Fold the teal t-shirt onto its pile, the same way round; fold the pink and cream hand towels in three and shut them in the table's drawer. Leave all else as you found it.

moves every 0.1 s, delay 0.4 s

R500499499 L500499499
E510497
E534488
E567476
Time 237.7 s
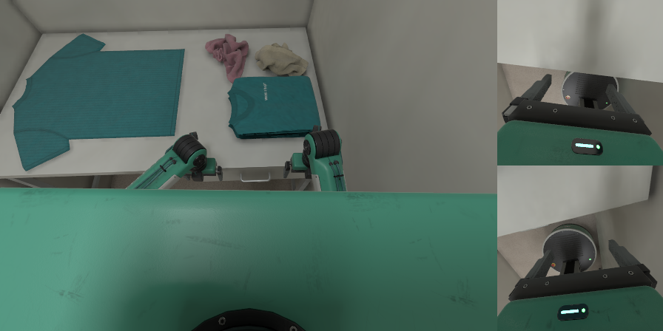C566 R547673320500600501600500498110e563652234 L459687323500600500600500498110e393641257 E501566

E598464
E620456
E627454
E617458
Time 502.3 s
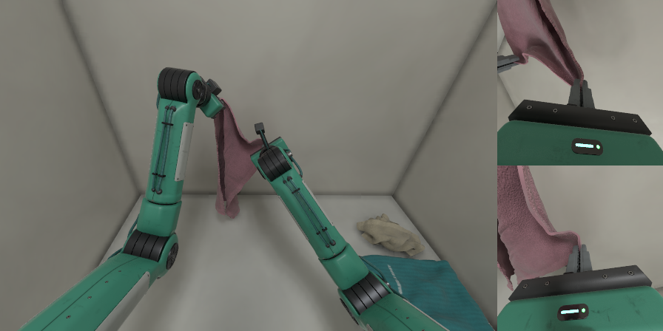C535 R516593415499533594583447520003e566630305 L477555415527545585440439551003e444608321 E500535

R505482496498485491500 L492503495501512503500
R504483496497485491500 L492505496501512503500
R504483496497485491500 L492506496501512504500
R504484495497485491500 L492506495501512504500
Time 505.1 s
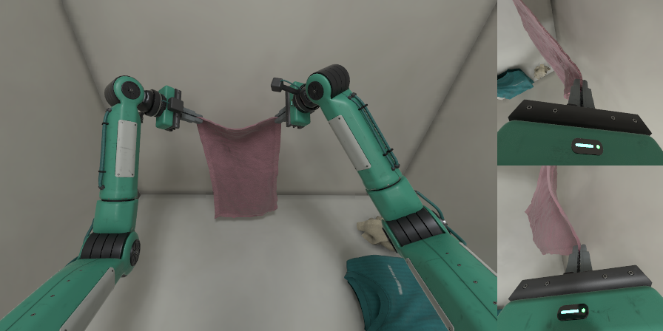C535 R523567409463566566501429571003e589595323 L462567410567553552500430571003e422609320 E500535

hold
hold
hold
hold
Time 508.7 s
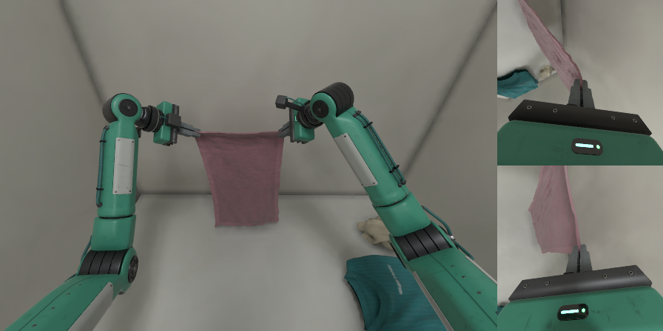C535 R526577403463568563500432573003e593602318 L460577403567554550500432573003e421617315 E500535

R500524470497500500500 L499523470498500501500
R500524469 L500524469497500501500
R500525469497499500500 L500525469497500500500
R500525469 L500525469497500500500
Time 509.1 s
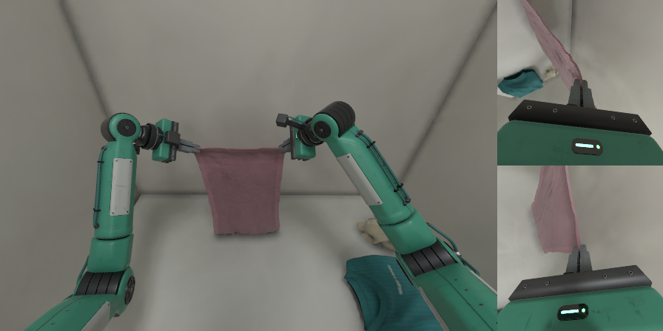C535 R526587393463570561501434575003e597609313 L460587394568556548500435576003e419626308 E500535

R500525470497500499500 L500525469497501500500
R500525470497500499500 L500525470497501500500
R500526469497500500500 L500527469497500500500
R500527468497500500500 L500527469497500500500
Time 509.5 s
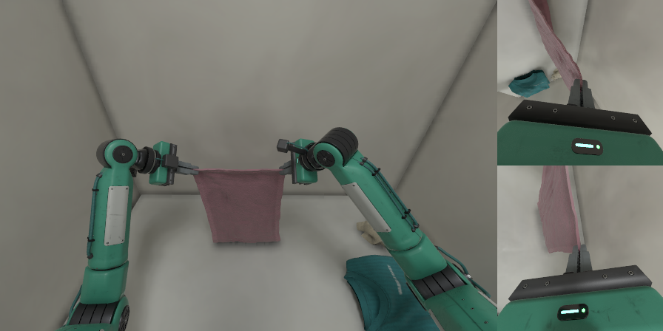C535 R525597382462572559501437577003e601617305 L460597383567558547500437578003e417636297 E500535

R500528468497500500500e506518476 L500527468497501500500
R500529468496500500500e506518474 L500529467496501500500
R500529468496500500500 L500529468496500500500
R500529467497500500500 L500530468497500500500
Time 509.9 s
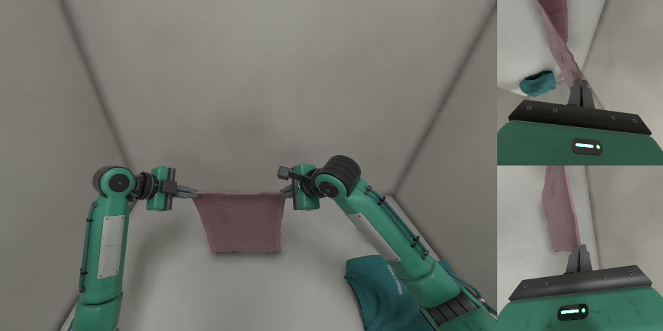C535 R525610368463574556501440580003e606625296 L460610368567560544500440580003e417645283 E500535

R500530467497500500500 L500530467497500500500
R500528468496499500500 L500528467497500500500
R500527469496499500500 L500527469497500500500
R500526470497500499500 L500526470496500501500
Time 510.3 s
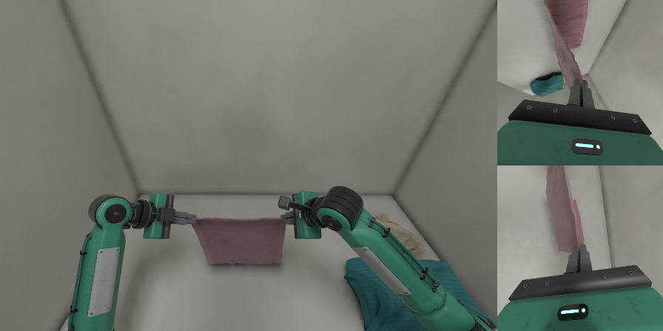C535 R525623354463577552501444583003e609632284 L460623355567562541500444583003e416653267 E500535

R500525470497500499500 L500525470496500501500
R500524471497500500500e505508473 L499523472497501500500e504503464
R499522472497500500500 L499522473498501500500e505502464
R500521474498500500500 L500522473498500500500e503500465
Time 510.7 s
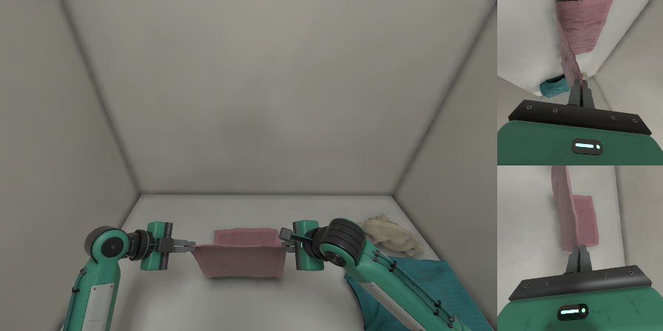C535 R525635341462579548500448585003e614637272 L460636341567563538500448585003e416657249 E500535

R500521474498500500500 L500521474497500500500
R500521474498500500500 L500521474
R500520475498500500500 L500520475498500500500
R500519475498500500500 L500520475498500500500
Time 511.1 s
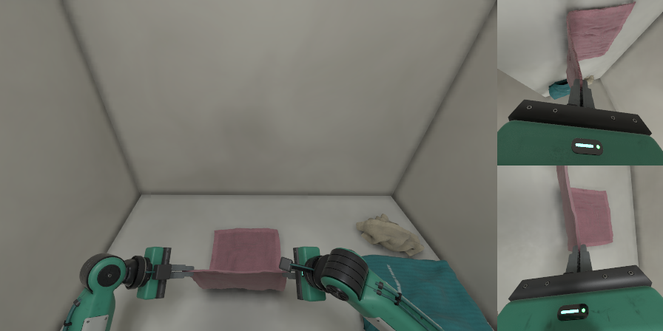C535 R525646329463581545500451587003e616640260 L460646330567565536501451587003e417659232 E500535

R500519475498500500500 L500518476498500500500
R500518476497500500500 L499518476498500500500
R500518477 L499518476498500500500
R500517477498500500500 L500516477498500500500
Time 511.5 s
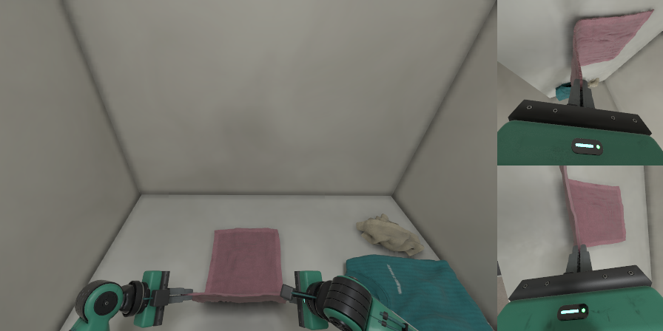C535 R525655319463582543500454589003e619641249 L460655319567566534501454589003e418657217 E500535

R500515479498500500500 L500514479498500500500
R500508487 L500509487498500500500
hold
R499500499
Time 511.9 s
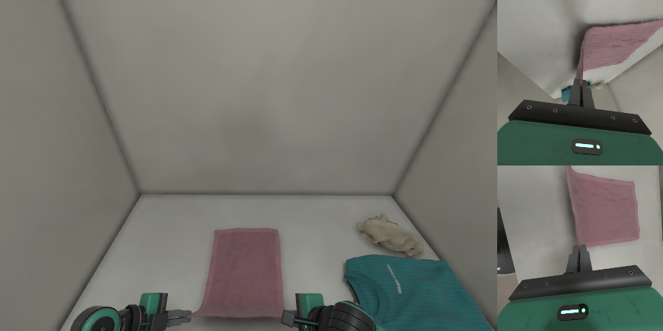C535 R525664309462583541500456590003e622640240 L460664309567567532501456590003e418654204 E500535

R499500500
hold
hold
hold
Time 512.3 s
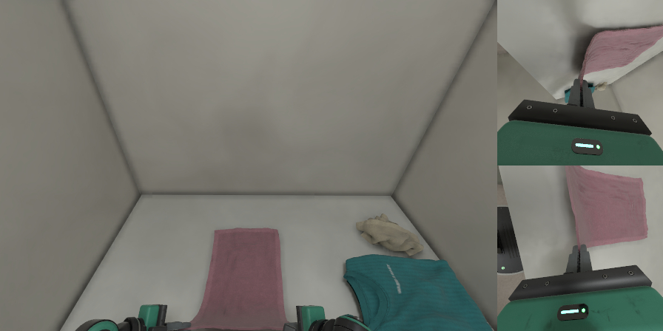C535 R525667305462584539500458591003e623640235 L460667305567567531501458591003e419652198 E500535

hold
hold
E500504
E500522
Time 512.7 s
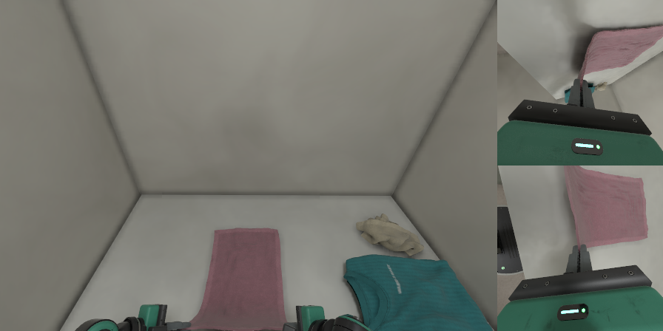C535 R525667305462584539500458591003e623640235 L460667305567567531501458591003e419652198 E500535

E500549
E500573
E500579
E500562
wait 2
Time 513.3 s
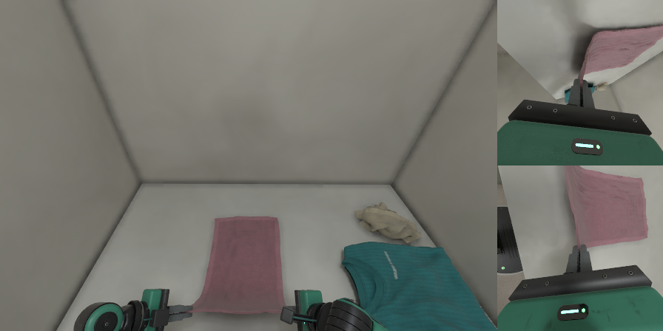C540 R525665305462584539500458591003e623638236 L460665306567567531501458591003e419650199 E500540

hold
hold
hold
hold
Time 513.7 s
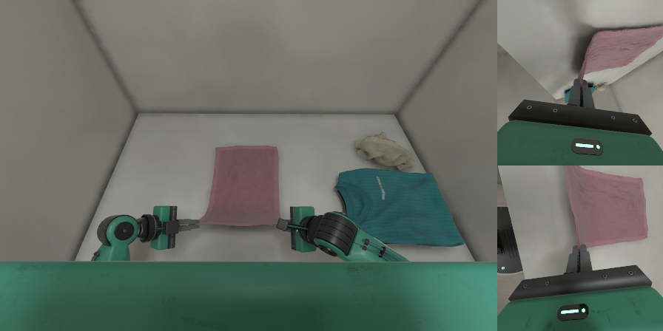C556 R525660309462584539501458591003e623633239 L460661310567567530501458591003e419645202 E500556

R500499500499500500500 L500499500
R501498509495500500500 L501498509495500500500
R502498518491500500500 L502497518490500500500
R502498524488500500500 L502498524488500500500
R502498526488500500500e489504531 L502499525489500500500
R502498525488500500500 L503499524489500500500
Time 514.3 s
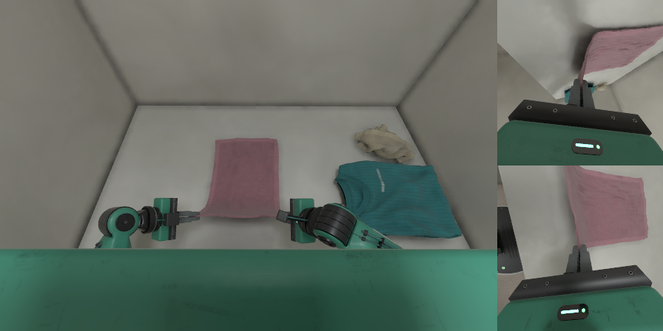C557 R525660310462584539501458591003e623633240 L460660310567567531501458591003e419645203 E500557

R502499524489500500500 L503499524489500500500
R502500525488500500500 L503501525488500500500
R502502526487500500500 L503503527487500500500e495501547
R502506528487500499500 L503505528487500500500e482495547
